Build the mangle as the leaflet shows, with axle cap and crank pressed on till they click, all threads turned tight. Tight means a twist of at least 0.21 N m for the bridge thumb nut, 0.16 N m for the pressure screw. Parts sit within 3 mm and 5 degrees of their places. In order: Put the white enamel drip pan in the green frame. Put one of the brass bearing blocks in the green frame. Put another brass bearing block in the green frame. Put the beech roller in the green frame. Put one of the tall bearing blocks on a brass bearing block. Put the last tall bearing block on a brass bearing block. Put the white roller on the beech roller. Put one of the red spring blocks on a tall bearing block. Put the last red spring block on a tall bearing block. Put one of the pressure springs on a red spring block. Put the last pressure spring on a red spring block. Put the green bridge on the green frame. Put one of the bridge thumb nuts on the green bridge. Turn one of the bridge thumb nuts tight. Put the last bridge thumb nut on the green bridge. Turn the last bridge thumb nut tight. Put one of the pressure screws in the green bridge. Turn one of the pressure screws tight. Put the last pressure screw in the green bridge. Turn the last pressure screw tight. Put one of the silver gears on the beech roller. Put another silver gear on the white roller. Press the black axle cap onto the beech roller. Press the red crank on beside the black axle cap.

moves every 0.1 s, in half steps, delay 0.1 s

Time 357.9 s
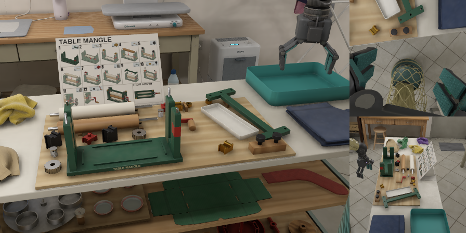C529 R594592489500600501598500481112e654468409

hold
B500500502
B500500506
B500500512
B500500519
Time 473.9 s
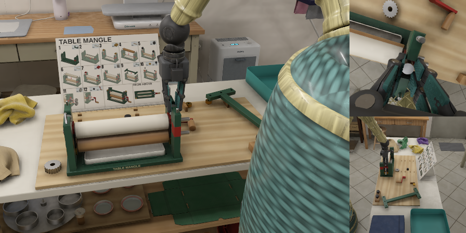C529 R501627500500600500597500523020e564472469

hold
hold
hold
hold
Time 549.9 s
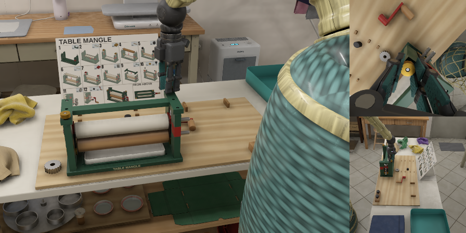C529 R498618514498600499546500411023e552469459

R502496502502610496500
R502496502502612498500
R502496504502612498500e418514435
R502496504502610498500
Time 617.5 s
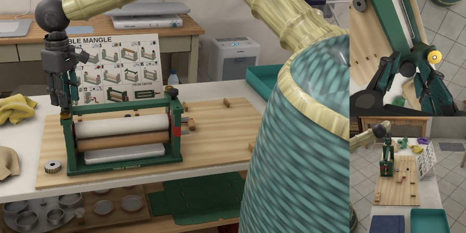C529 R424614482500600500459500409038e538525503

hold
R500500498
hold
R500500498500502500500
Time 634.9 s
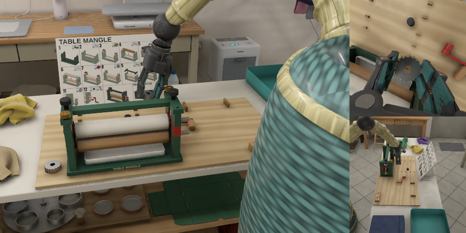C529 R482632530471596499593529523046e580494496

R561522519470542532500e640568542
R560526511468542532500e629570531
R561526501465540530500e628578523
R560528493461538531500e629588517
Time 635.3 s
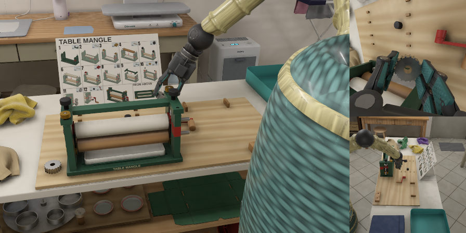C529 R496636535446584492584552483046e610508506

R557530485459534529500e624594511
R552530480459530527500e611596505
R538522477464524522500e582574498
R525516475472516515500e538536497
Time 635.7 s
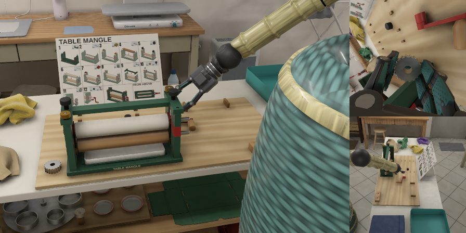C529 R508643532426566486562558446046e638528508

R519512476477512513500e508504497
R519512476477512513500e502498498
R524514465468516516500e504508502
R531518452456520521500e511522505
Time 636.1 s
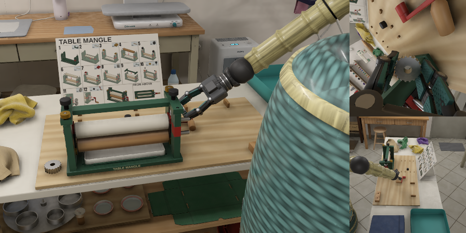C529 R514647528417554482549551429046e643532507

R534522446451520526500e505532509
R534524444447518527500e488532516
R530522446447514525500e472530521
R526522449449508524500e465534526
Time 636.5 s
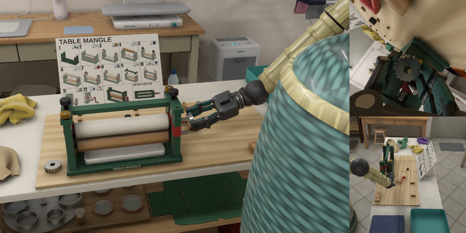C529 R520651518408534480532533411046e643536509

R521518457456506519500e465534524
R517512470467504514500e468526520
R508506483481500508500e481516512
Re495508505
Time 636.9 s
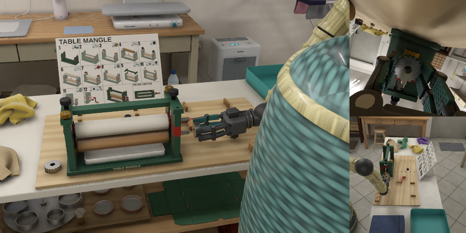C529 R526655507403510478522501402046e636542513

R500498496
hold
hold
R498498496500500502500
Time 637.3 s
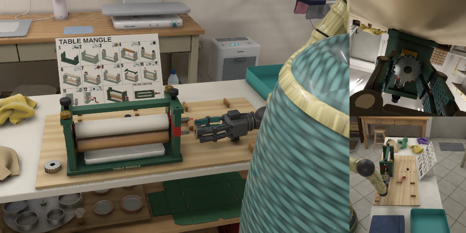C529 R526656507403508477523499403046e635543514

R496498497
R483498494502500504500
R471498493502500504500
R469498492
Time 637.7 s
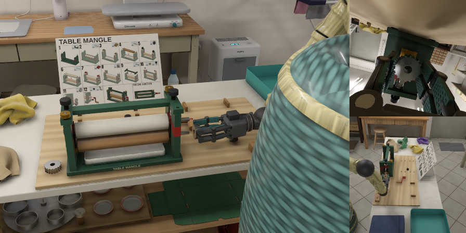C529 R524656506403507477523500403046e636545514

R471498491
R469498490
R464496488
R467498490
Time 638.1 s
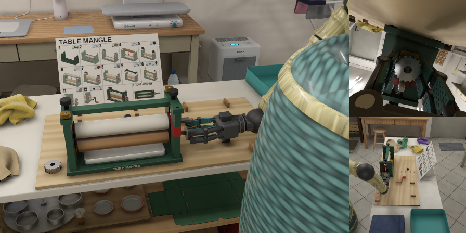C529 R518656505403506477523500403046e638551515

R473498493
R485498496
hold
hold
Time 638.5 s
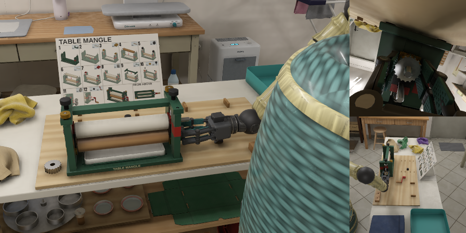C529 R512656503403506477523500403046e640556515

R500498498500500500511
hold
hold
hold
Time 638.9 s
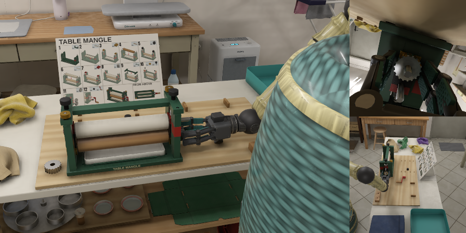C529 R512656503403506477523500403057e640555515

R504500500
R523496503
R537486508
R533470508502500498500
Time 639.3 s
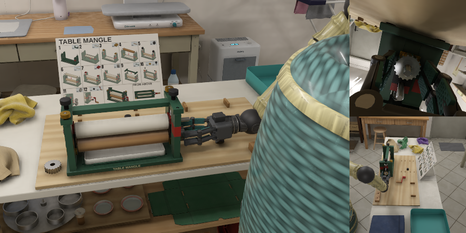C529 R514656504403506477523500403057e639553515

R521458504501500494500
R504450500501500488500e438394487
R494442497502500484500e415374480
R483428492504500479500e419362463
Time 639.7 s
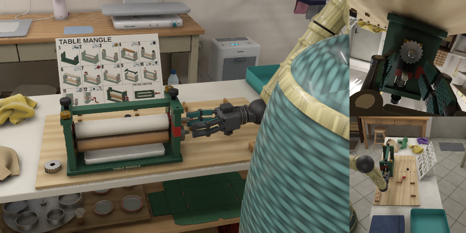C529 R519647505403511478522500403057e630534513

R479416492503500475500
R481408492505500473500
R479410492505500473503
R481424494503500475503e417376415
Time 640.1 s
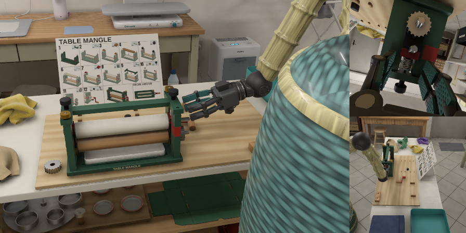C529 R516633504406526478522498402057e614503501

R481438494502500480500e399394417
R467438492502500480500e399404409
R450432486503500475504e405408397
R435434480505500473500e400416389
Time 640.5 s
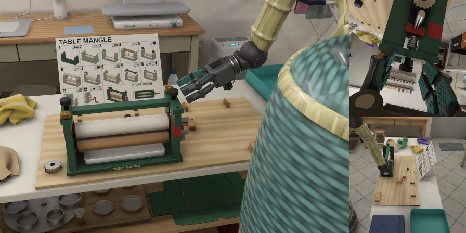C529 R510615503413545479521496402061e595478482

R421446475505502471500
R410460474504502469500
R406470475504502469500
R431480480504500479500e425482428
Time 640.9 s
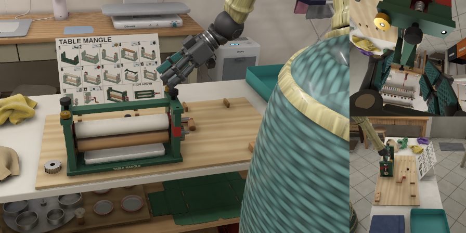C529 R494603498425564482519494402061e571463457

R471492489501500492500e501496490
Re548502529
Re561504539
Re559506537
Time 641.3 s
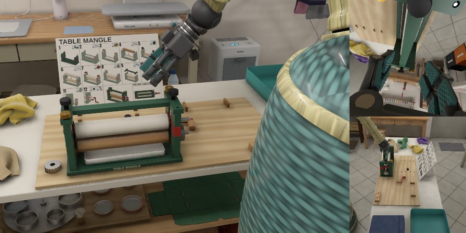C529 R485601495432571483518494402061e565461450

Re554508534
R500498496500500500503e550510532
R477492493501500492500e511500505
R436484484504500479500e445488460
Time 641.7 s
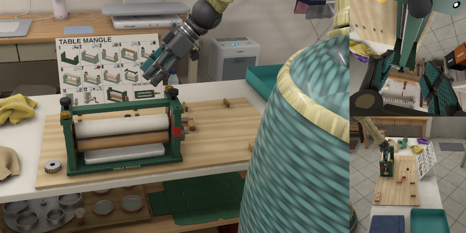C529 R485600495432571483518494402064e577462458

R402478471507502471500e396482426
R393476464506502469500e378488410
R397474462506502469500e380498410
R402476469506502469500e387508415
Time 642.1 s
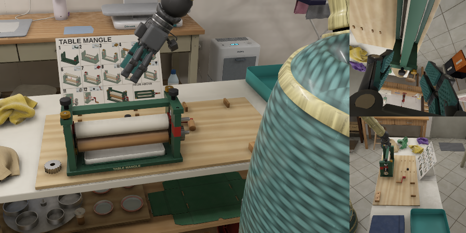C529 R467597491446583486516494402064e558459444

R405480481504504469500e394516424
R403480477504504469500e399526429
R400476470507504471500e392536418
R399474468507504471500e384548409
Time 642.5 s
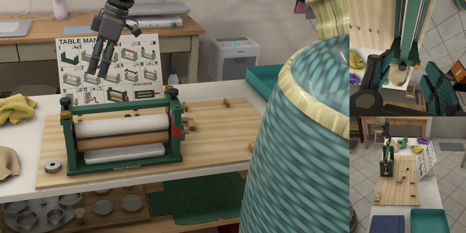C529 R446592485468594490513494401064e534463427

R399482468506502469500e394554436
R400494472506502469500e415556482
R411516476505502473500e432556518
R425536481505502475500e432564520
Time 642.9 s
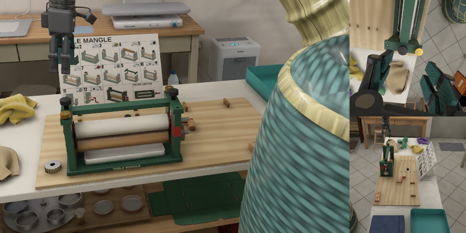C529 R424588478491599495510496401064e512474414

R444556485505502475500e426572507
R462572486505502477500e435568512
R479574492506502479500e450560518
R494566499506502481500e457554509
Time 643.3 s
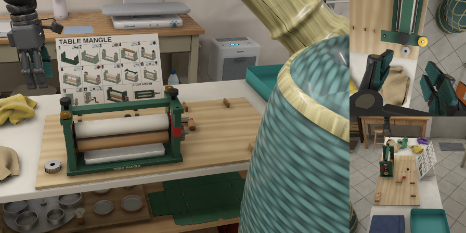C529 R411599474510599499508498400064e496489417

R498572500505502487500
R494588497
R494604497
R496606498
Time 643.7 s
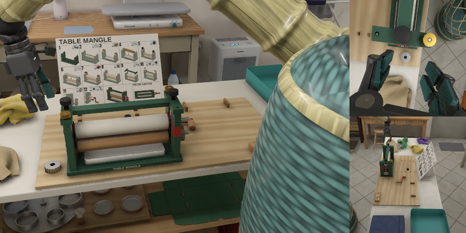C529 R409616474520598502506501400064e487501419

R500604498
R500602498
R500590498e476548519
R500568500
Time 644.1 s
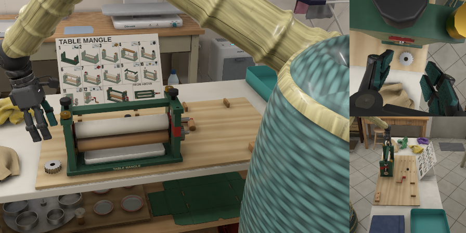C529 R408639473520598502506500400064e480513421

R500538502
R500514500
R500500498
hold
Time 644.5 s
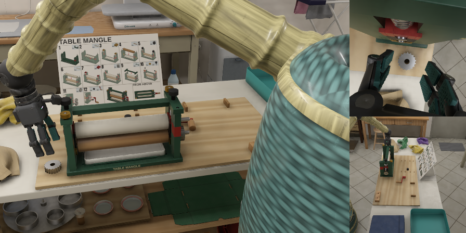C529 R408650474520598502506500400064e478519424

hold
R500514500
R502538500
R502556500498500498500
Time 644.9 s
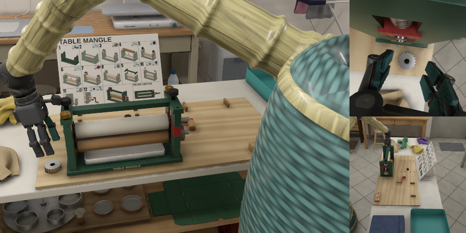C529 R408651473520598502506501400064e477519424

R500562500
R502556500
R502546500
R500530500
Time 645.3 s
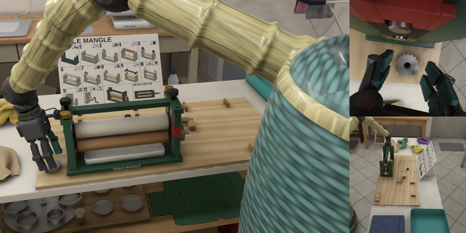C529 R409663473521598501506499400064e474528426

hold
hold
R502498498500500500473
hold
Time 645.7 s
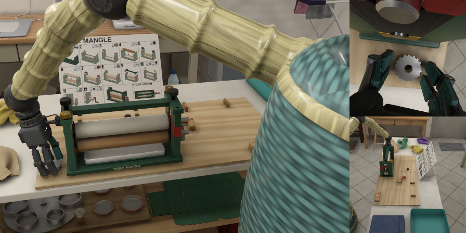C529 R409667474520598501506499400064e473530426

hold
hold
hold
R500500500
hold
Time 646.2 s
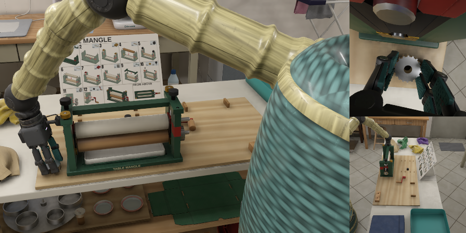C529 R409667473520598500506499400047e473530427

hold
R500474500
R500446500
R500414500e523444491
R502396500e527436491
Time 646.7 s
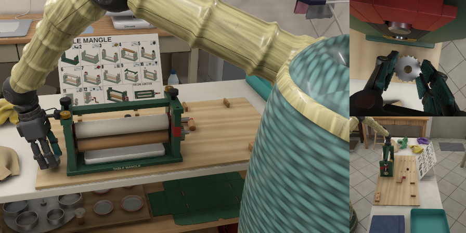C529 R409660473520598501506500400047e474527425

R502388502e531432486
R502388502500500502500e533432486
R504390502497500508500e544424495
R504390500494498517500e555416504
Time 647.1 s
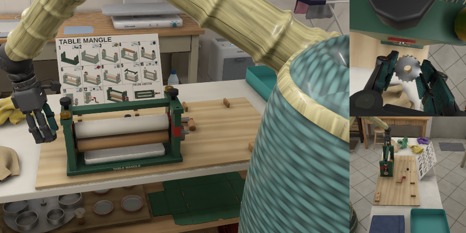C529 R409636474518598501506500400047e481512423

R504390502495498523500e566412510
R506390503493498525500
R508390503493498525500
R515392504493498527500
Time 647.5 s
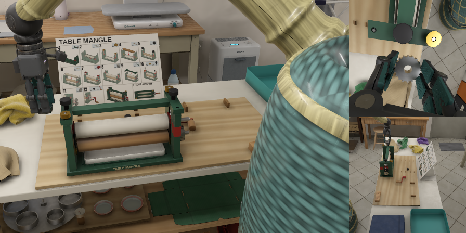C529 R410612474501600497508497400047e495493424

R531402508493498527500
R550414514493496525500
R573438520493496525500e615430551
R588462526495498525500e625440566
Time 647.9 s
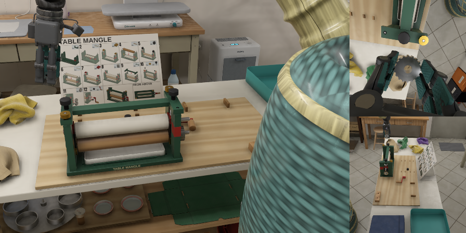C529 R419592476481598492512494401047e515476429

R598486529495498525500e630454577
R602502530493496525500e633470587
R602510528493496525500e638486596
R602512528495498525500
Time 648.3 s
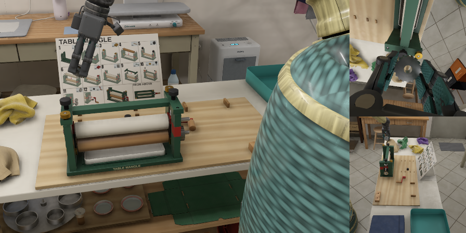C529 R440590483463592487515493401047e544465445

R602510528495498525500e644508592
R600510526495498525500e636516576
R600512526495498527500e635522564
R600512526495498527500e638532560
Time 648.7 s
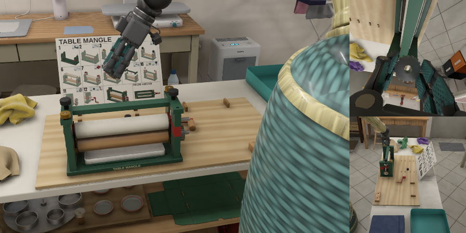C529 R462593489445582484518493402047e575466465

R602510526495498525500e644540555
R602510526495496525500e636544544
R579510519496496519500e573514507
R554506512497498512500e503478471
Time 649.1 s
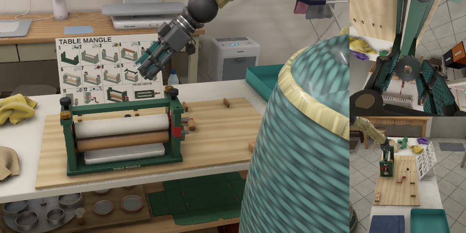C529 R484596495430569480521493403046e606475477

R535502508499500510500e471464459
R533502504501500510500e474472467
R543502507501500512500e483482478
R569508520498500518500e495490489
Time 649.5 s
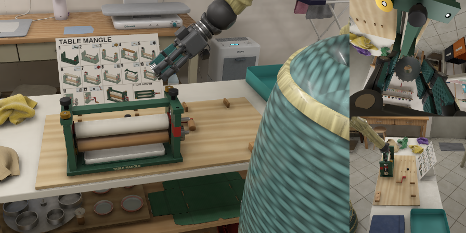C529 R493597497425563479522494403046e606471471

R590518532497498523500e504504503
R586528528497498523500e504516518
R569532518496498521500e493522529
R545542509498498518500e475532543
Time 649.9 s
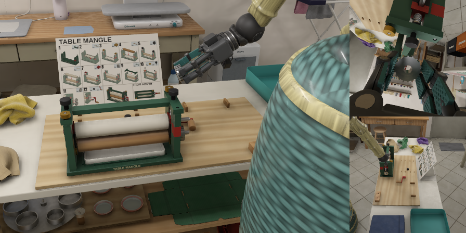C529 R510601502417551477524495403046e606471471

R529554505498498518500e459542557
R525576507496500521500e445562579
R529588511497500523500e469586594
R527578507498500520500e510590585
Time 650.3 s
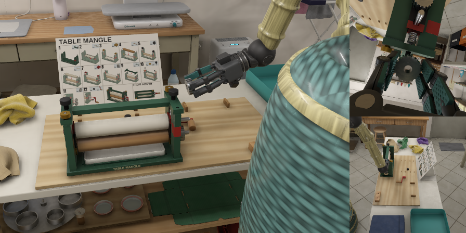C529 R519616505410535476525497403046e598480484

R525560503498500516500e534582566
R524562501500500514500e540586562
R522576501499500512500
R519576504
